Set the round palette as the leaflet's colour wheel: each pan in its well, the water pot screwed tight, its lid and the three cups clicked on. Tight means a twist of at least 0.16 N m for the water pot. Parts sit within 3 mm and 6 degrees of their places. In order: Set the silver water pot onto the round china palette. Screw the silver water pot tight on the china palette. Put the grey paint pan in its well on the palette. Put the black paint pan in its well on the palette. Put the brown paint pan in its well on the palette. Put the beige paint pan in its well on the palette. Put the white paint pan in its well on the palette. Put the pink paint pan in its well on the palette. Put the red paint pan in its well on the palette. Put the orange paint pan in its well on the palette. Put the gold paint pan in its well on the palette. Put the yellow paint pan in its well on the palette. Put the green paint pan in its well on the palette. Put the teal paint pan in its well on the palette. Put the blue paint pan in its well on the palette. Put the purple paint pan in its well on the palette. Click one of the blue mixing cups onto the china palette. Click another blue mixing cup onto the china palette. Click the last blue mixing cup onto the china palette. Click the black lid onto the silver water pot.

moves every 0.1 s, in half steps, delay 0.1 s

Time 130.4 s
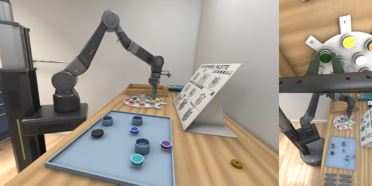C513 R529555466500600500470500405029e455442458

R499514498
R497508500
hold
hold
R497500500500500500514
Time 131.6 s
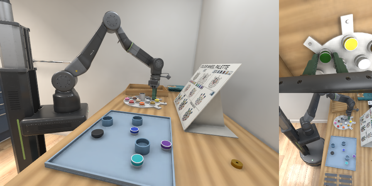C513 R529557466500600500470500405039e456442459

R495462474500496500500
R488464436500490500500
R481472405500484500500
R478486395500482500500
R477494393499482498500
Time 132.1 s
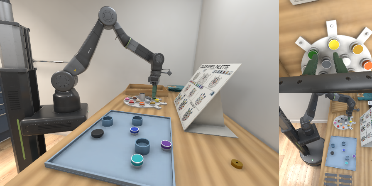C513 R527549451500600500478500402039e451437450

R477498393499482498500
R474498393498482501500
R475498395498482501500
R475498395498482501500
R475498395499482498500
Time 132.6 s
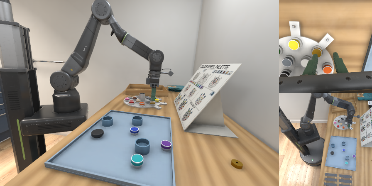C513 R521549422500600500495500400039e449435437

R477500393499482498500
R476498392498482501500
R477498393498484501500
R475498395499484498500
R474498396499482498500
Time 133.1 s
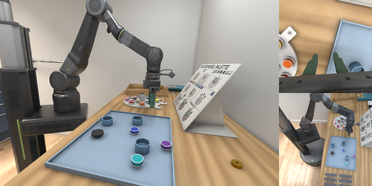C513 R515549391500600501513501401039e448436424

R475498395498482501500
R475500395498482501500
R477500393497482500500
R475498395497482500500
R476498396500482500500
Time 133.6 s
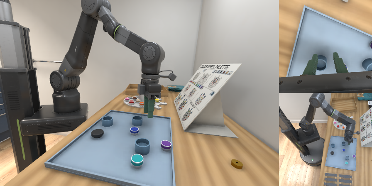C513 R510550365500600500528500404039e449440410

R475498395500482500500
R475498395498482501500
R475498395497482500500
R476498396499484498500
R476504402500484500500
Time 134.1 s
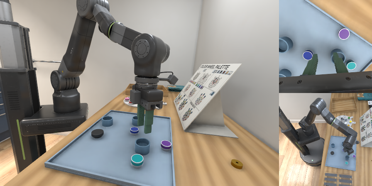C513 R504549336500600500544500410039e450447395

R479512409498484501500
R484518431497488500500
R490520462
R496516488
R499508498500500500500
